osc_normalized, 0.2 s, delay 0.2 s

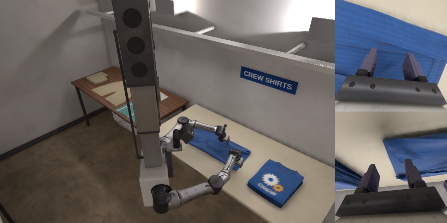R 638 203 66, 28 28 -92, -71 71 0, 56. L 599 472 79, 35 31 -88, 75 -66 7, 56. Base. Camera 127 -1170 1529, -1 83 -55, 100 -4 -7

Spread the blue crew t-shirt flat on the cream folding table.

[0.001, 0.010, -0.002, -0.001, 0.013, -0.002, -0.19, 0.214, -0.129, 0.009, 0.014, 0.044, -0.034, -0.19, 0.000, 0.000, 0.000]
